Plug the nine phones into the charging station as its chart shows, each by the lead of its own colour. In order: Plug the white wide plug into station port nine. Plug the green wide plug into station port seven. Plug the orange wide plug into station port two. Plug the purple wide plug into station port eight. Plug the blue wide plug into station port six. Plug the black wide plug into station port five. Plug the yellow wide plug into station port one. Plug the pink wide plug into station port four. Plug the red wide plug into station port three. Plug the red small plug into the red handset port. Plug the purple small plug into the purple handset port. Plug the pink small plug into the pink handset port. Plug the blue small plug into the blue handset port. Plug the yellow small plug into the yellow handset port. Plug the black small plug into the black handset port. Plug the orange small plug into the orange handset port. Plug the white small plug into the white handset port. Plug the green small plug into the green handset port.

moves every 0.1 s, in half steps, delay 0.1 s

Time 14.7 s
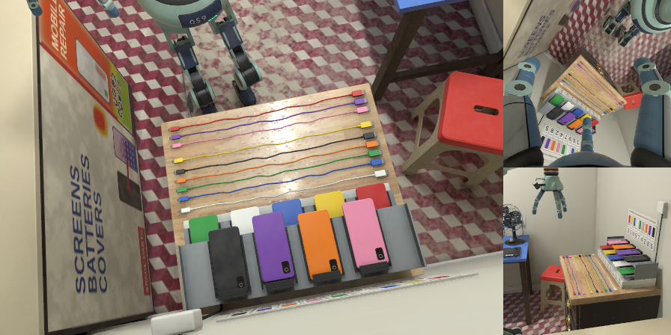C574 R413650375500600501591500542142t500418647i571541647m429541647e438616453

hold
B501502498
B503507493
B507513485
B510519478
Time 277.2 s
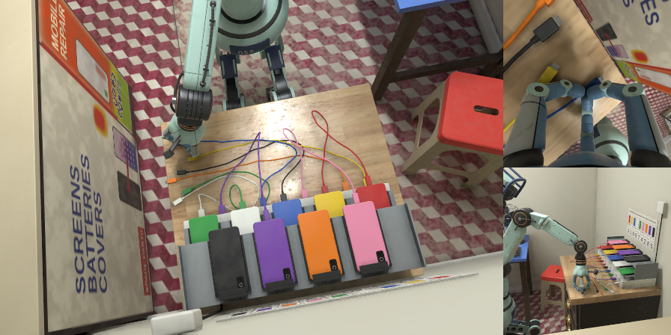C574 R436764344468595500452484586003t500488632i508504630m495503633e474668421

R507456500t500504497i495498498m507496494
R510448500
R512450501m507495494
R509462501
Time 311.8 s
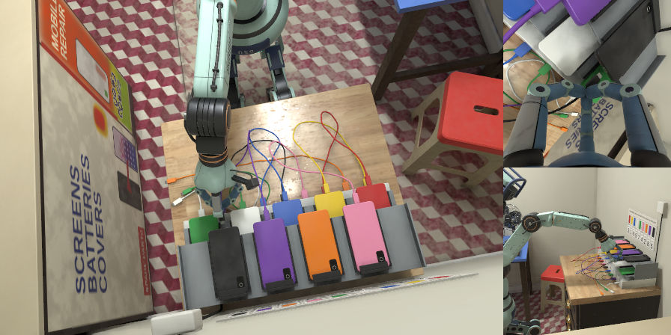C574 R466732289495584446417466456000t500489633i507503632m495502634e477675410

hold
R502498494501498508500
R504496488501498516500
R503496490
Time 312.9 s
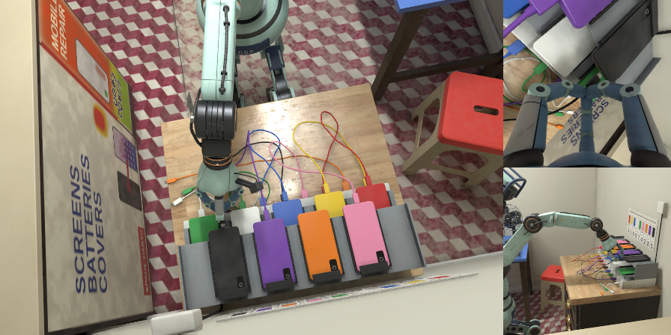C574 R466731287490583446420461455000t500489633i507502632m495502634e478677408

R501502496
R501500496
R501500496
hold
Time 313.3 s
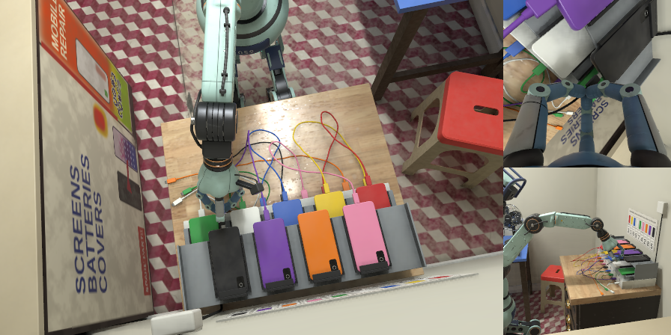C574 R466731286490583446420461455000t500489633i507502632m495502634e478678407

R501500498
hold
hold
hold
R499500502
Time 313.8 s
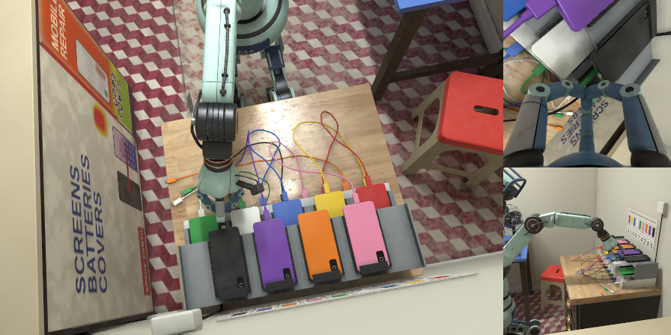C574 R466731286490583446420461455000t500489633i507502632m495502634e478678407

R498500506
R497502505501500491500
R496504502503500482500
R496504499502500487500
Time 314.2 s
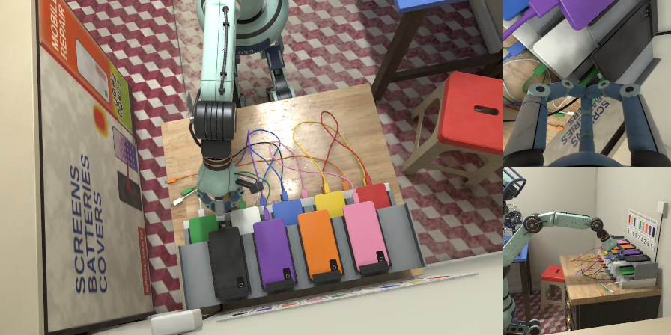C574 R466731287492584446419463455000t500489633i507502632m495502634e477677408

R498500499
hold
hold
hold
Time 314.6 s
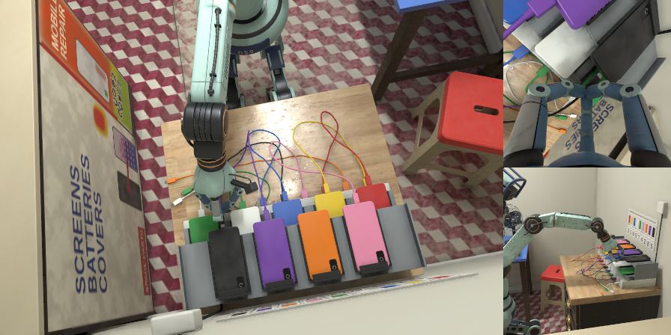C574 R466731287497585447417468454000t500489633i507502632m495502634e476678407

hold
R501500498
R501500496
R502502494
R502500494
R501500496
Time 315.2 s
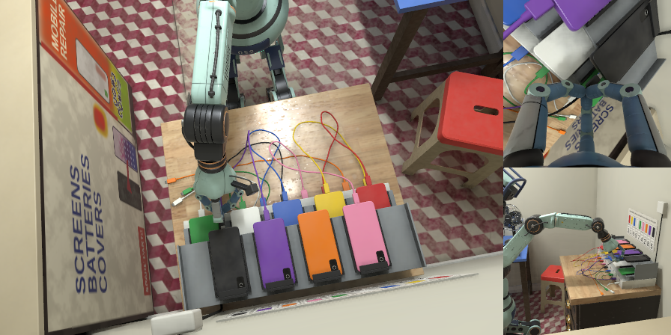C574 R466731286497585447417468454000t500489633i507502632m495502634e476679406

R501500496t500506496i493497495m511495492
Ri492497494m511494491
R500500497t500507495i491496493m512494490
hold
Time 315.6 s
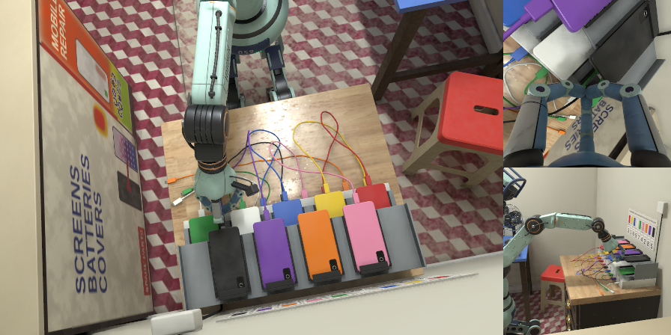C574 R466731286497585447417468454000t500489633i507502632m495502634e476679406

hold
hold
R501500496
R501500491
R502502487
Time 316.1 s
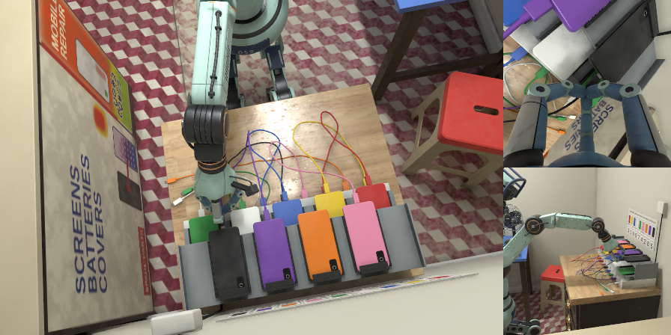C574 R466731286497585447417468454000t500489633i507502632m495502634e476679405

R502504484
R503504482500500500500
R503504482i491497494
R502502484
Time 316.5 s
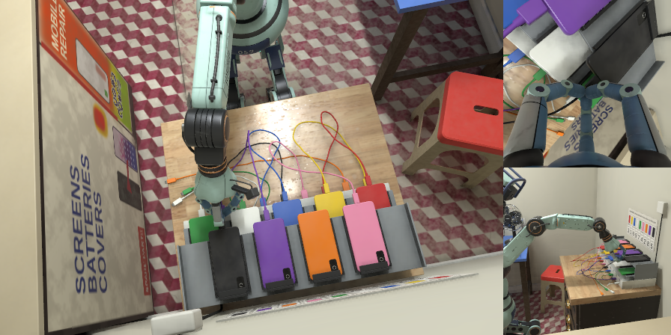C574 R466731284497585447417468454001t500488633i506502631m493501633e476681403

R503502485
R503502490m514495491
R502502494
R501502496
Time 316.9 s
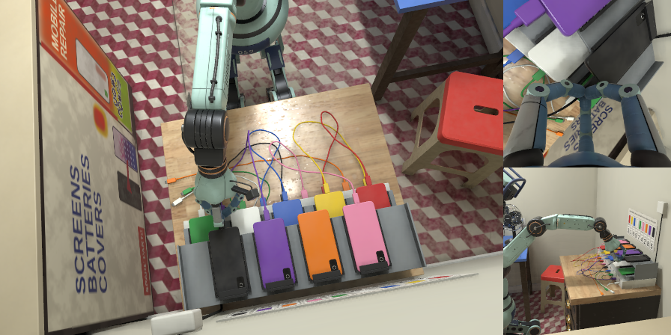C574 R466731284497585447417468454001t500488633i505501631m493501633e476681403

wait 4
Rt500507495i494498495m512496492
Rt500503497i500502498m505500496
Rt500498499i506505501m496505499
Rt500496500i508506502m493507500
Rt500496501i507505502m493507500
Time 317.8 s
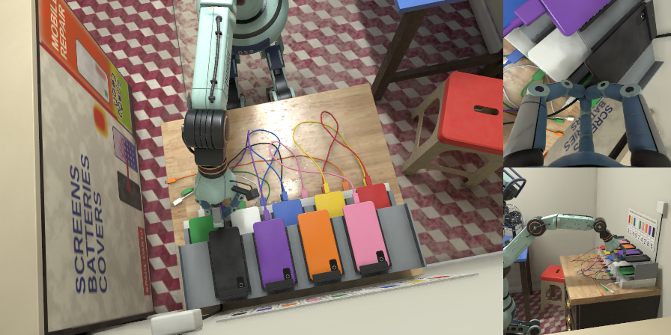C574 R466731283497585447417468454005t500487632i508504631m492504632e476681403

Rt500496501m495504500
R500502500t500499500m498501500
hold
hold
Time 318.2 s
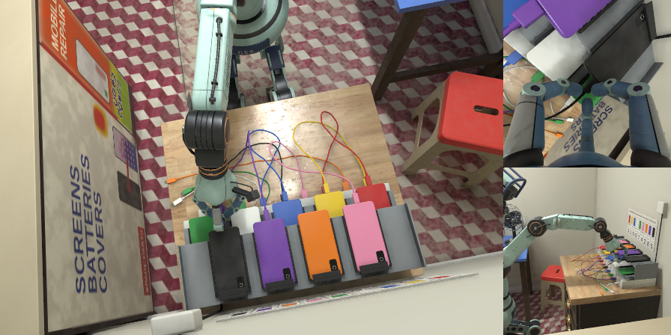C574 R466732283497585447417468454017t500484632i514508633m486508632e476681403

hold
R498480513500504500500
R496460527503508500500
R491452540506518499500
R484458550510530497500
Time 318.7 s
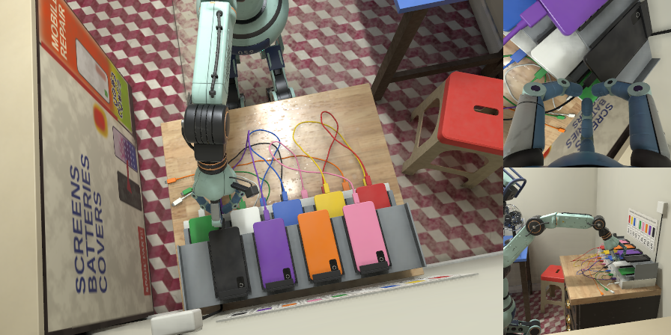C574 R466726287495585448415469458017t500484632i514508633m486508632e476678407

R474476553511534495500
R461498551511534495500
R451520548509534494500
R446530545509534494500
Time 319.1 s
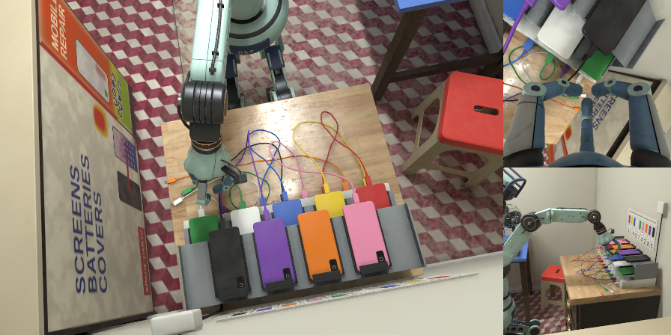C574 R458723299486589457406474479017t500484632i514508633m486508632e476673413

R443534545509536494500
R444534544508536496500
R445536542509534494500
R449540537509534494500
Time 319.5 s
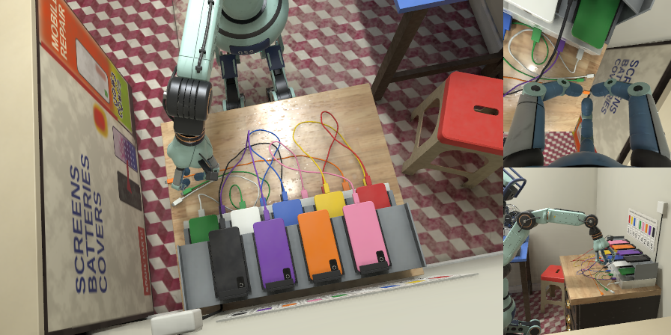C574 R446730309479592467402479504017t500484632i514508633m486508632e474671416

R454548534509534494500
R461554531507534493500
R468562524507534493500
R476568517507534493500
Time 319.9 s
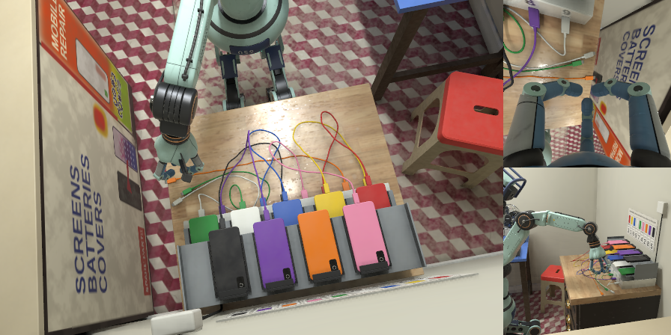C574 R437740316477595476405483525017t500484632i514508633m486508632e472672415

R483566510505530493500
R489556509503526492500
R495532507502514497500
R499510502
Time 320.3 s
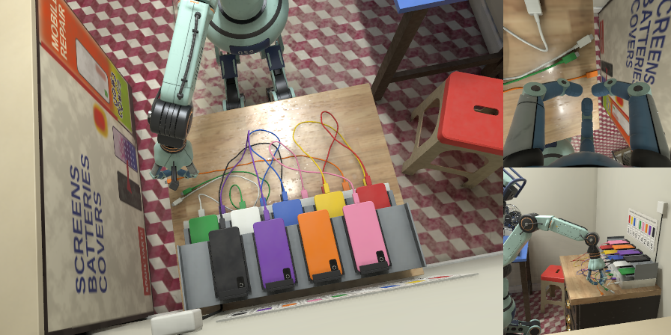C574 R433754320478597486413487547017t500484632i514508633m486508632e470675410

R500500500500500500500
hold
hold
hold
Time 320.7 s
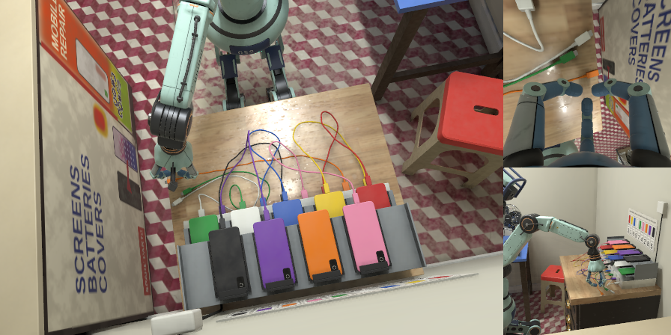C574 R433755320478597486413487547017t500484632i514508633m486508632e470676410

R497516493500512500500
R494534488500524500500
R492540487500528500500
R494538488500526500500
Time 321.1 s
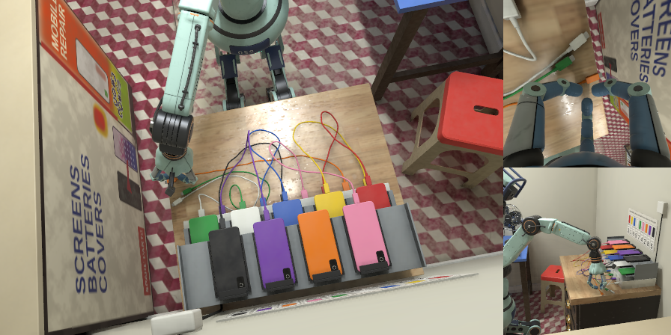C574 R431761318476597490421487560017t500484632i514508633m486508632e469679406

R497530493500514500500
R498522499
R499510502
R500506500
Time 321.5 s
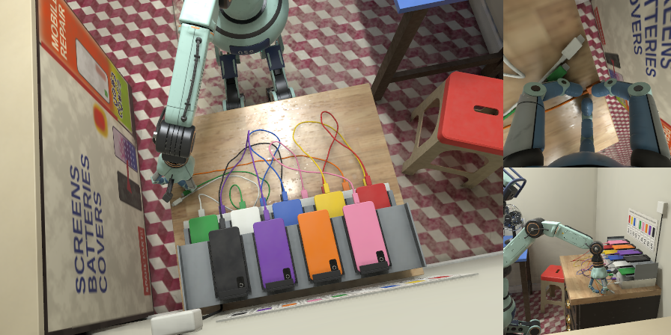C574 R431765317475597491425487564016t500484632i514508631m486508632e468681404

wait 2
Rt500505500i497498501m504498500
hold
Rt500505500m504498500
Rt500504500i497498501m504497500
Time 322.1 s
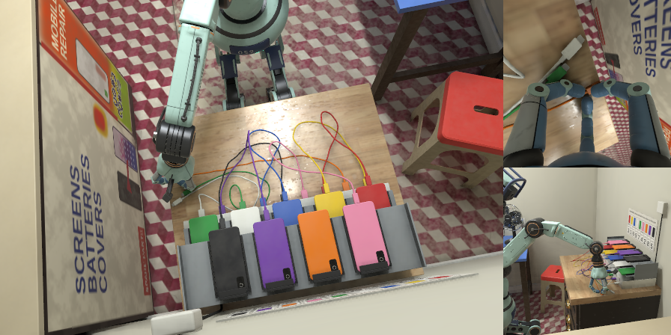C574 R431765317475597491425487564010t500488633i512507631m489506632e468681404

Rt500499500i497498501m504497500
Rm504497500
Ri502501501m502499500
Rt500504498i498499499m503499497
Rt500507497i495498498m506497495
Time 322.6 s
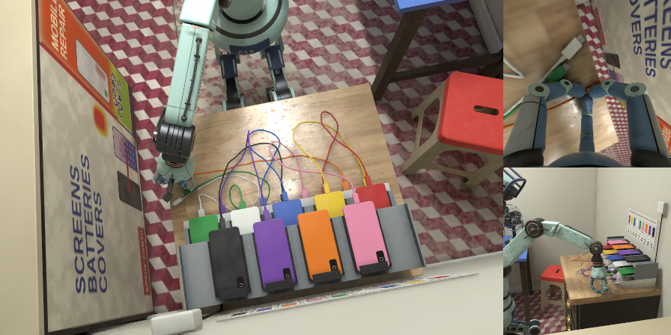C574 R431765317475597491425487564007t500487633i511506631m492504633e468681404

Rt500508496i492496496m508495493
hold
Ri497498499m507495495
R497502500t500506496i496498498m508494494
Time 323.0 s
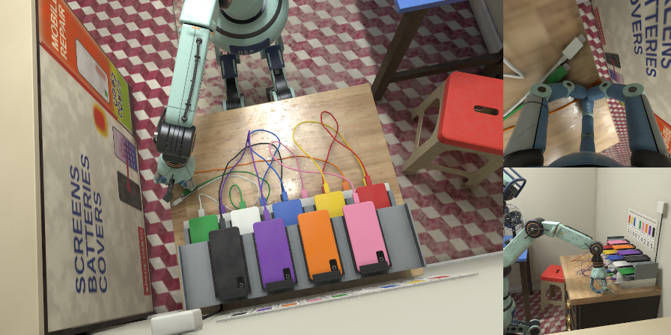C574 R431765317476597491425487564001t500491632i507504629m493505632e468681404

R497494500
R500482500m508494493
R504464501t500506497i497498498m507495494
R509450504t500505497i498499499m506495495
